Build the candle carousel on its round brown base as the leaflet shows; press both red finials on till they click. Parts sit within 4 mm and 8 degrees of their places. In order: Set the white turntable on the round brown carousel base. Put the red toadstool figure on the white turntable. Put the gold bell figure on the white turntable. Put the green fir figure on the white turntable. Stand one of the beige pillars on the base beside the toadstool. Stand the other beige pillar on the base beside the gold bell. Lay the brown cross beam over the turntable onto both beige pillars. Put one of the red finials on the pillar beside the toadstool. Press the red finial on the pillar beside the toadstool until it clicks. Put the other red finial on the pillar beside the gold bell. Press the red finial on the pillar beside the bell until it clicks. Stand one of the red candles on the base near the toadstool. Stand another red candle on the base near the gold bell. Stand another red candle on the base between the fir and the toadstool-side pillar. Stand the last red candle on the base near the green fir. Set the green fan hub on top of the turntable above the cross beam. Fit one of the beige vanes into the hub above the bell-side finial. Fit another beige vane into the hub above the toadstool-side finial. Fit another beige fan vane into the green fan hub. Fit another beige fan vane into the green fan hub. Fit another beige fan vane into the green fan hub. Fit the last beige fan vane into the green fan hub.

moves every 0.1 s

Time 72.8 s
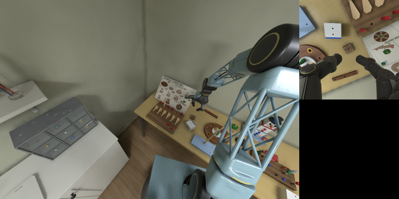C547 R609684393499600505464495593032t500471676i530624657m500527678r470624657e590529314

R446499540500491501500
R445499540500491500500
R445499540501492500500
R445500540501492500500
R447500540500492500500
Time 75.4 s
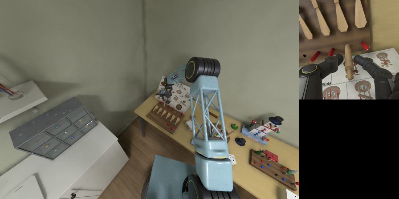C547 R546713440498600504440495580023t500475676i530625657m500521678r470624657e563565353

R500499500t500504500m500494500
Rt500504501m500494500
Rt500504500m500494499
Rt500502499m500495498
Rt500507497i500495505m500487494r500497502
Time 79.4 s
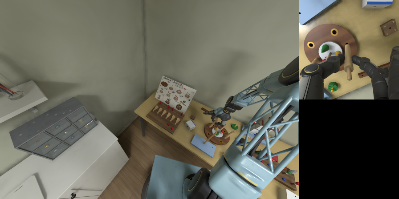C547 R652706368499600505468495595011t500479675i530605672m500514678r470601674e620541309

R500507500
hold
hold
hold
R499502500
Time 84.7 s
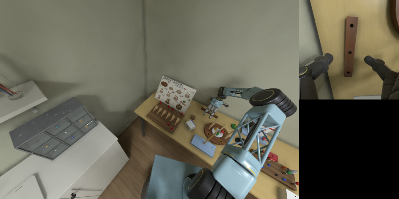C547 R674729418499600499430498429075t500449676i530624657m500548678r470624657e648594327

Rm500501500
hold
Ri500500501
hold
R494503494i500500501
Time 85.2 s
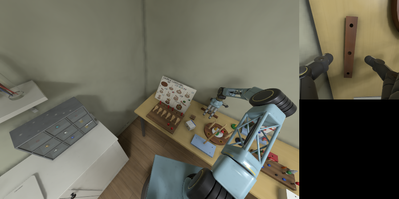C547 R673729418499600499430499429076t500449676i530625657m500548678r470624657e648594327

R483508482501501500500
R480510479
R488508488
R497508498500500501500
R500507501i500501499
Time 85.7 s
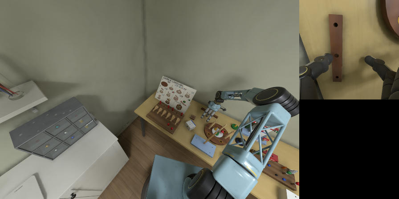C547 R668734412499600500429499430076t500449676i530624658m500548678r470624657e648590325

R499503498
R496501497
R494501495
R493501494
R492500492t500501500i500502498
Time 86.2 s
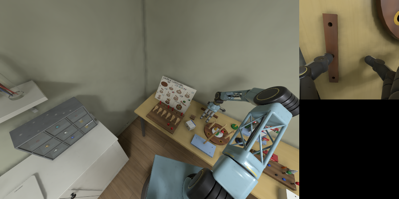C547 R665734410499600500429500430077t500448676i530623658m500548678r470624657e648589325

R492500492
R492501491
R491501491
R492497492t500502500
R496490496
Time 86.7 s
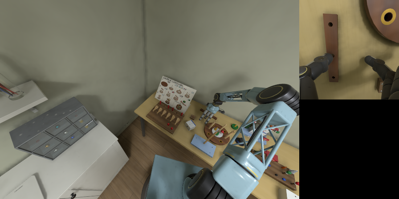C547 R661734405499600500429500430076t500449676i530623659m500548678r470624657e647584323

R499488499
Rt500501500
Rt500499500
hold
hold
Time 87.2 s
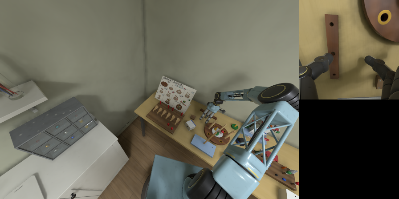C547 R661731406499600500429499430076t500449676i530623659m500548678r470624657e646582322

R501493501t500504497i500502498m500497497
R502488504t500507492m500493492
R505488512t500511487m500490487
R508494520t500511484m500490485
R509505524t500511488m500490489
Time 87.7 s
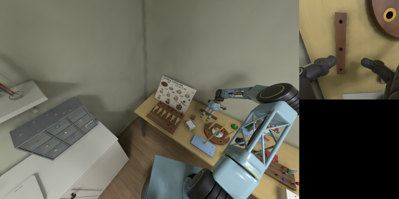C547 R663727410499600500429499430054t500460665i530622659m500537666r470624657e646583323

R508514522m500495495
R505517513t500505497m500496498
R502515505t500503499m500496499
R500508500t500500504m500498499
Rt500495507i500501499m500492498r500497503
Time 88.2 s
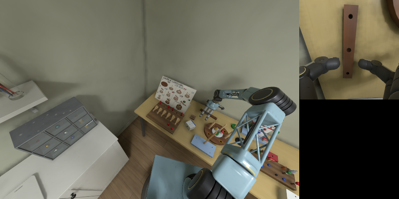C547 R665734416498600500429499430039t500468658i530622660m500530660r470624657e646592328

Rt500496501i500503497m500499500r500501500
Rt500501498i500503497
R500501500t500504497i500505496m500502501
R499510500
R499518500i500503497
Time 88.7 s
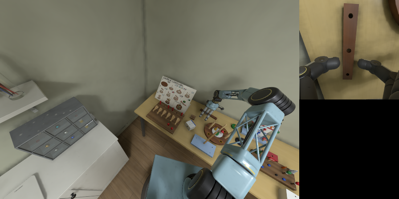C547 R665736416499600500429499430037t500469658i530625657m500528660r470624658e646593328

R499519500
R499514499
R500508499
hold
hold
R500500500
hold
R500501500
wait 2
